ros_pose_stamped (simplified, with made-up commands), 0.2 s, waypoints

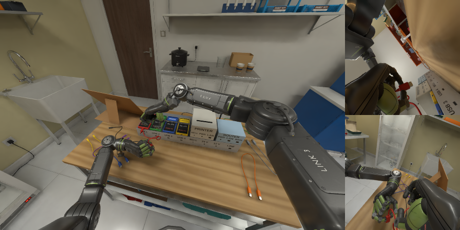R 487 134 236, -30 19 -94, 16 98 15, 14, tips 17 26 106, 17 68 108, 6 43 74, -10 40 66, -22 39 59. L 478 132 121, 56 -83 -2, 83 56 1, 4, tips 18 -33 106, 19 -59 108, 7 -45 63, -10 -42 56, -22 -42 51. Base. Head 4 39. Camera 110 7 628, 77 5 -63, 7 -100 0
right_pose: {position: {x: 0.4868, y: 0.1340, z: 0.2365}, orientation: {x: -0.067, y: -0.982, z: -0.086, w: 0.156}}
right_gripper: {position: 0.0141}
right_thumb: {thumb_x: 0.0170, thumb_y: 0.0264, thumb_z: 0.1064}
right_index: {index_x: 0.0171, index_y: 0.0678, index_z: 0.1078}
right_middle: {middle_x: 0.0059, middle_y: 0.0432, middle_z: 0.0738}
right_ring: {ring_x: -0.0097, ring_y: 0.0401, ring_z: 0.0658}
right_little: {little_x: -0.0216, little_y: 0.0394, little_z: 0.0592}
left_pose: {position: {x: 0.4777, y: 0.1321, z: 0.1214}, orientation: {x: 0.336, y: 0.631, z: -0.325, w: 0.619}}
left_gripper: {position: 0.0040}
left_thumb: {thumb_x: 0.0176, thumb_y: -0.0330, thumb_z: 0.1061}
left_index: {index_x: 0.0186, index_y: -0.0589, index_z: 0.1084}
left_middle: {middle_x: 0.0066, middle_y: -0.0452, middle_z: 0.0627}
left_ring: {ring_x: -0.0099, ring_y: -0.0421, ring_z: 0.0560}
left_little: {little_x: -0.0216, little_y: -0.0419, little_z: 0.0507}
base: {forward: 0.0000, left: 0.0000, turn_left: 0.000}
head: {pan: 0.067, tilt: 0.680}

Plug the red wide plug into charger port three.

right_pose: {position: {x: 0.4914, y: 0.1314, z: 0.2583}, orientation: {x: -0.067, y: -0.982, z: -0.085, w: 0.157}}
right_thumb: {thumb_x: 0.0173, thumb_y: 0.0260, thumb_z: 0.1058}
right_index: {index_x: 0.0169, index_y: 0.0675, index_z: 0.1080}
right_middle: {middle_x: 0.0058, middle_y: 0.0433, middle_z: 0.0740}
right_ring: {ring_x: -0.0098, ring_y: 0.0401, ring_z: 0.0657}
right_little: {little_x: -0.0212, little_y: 0.0396, little_z: 0.0584}
left_pose: {position: {x: 0.4778, y: 0.1321, z: 0.1214}, orientation: {x: 0.336, y: 0.631, z: -0.325, w: 0.619}}
left_gripper: {position: 0.0000}
left_thumb: {thumb_x: 0.0181, thumb_y: -0.0388, thumb_z: 0.1034}
left_index: {index_x: 0.0201, index_y: -0.0512, index_z: 0.1042}
left_middle: {middle_x: 0.0066, middle_y: -0.0444, middle_z: 0.0632}
left_ring: {ring_x: -0.0104, ring_y: -0.0416, ring_z: 0.0566}
left_little: {little_x: -0.0212, little_y: -0.0419, little_z: 0.0505}
base: {forward: 0.0000, left: 0.0001, turn_left: 0.000}
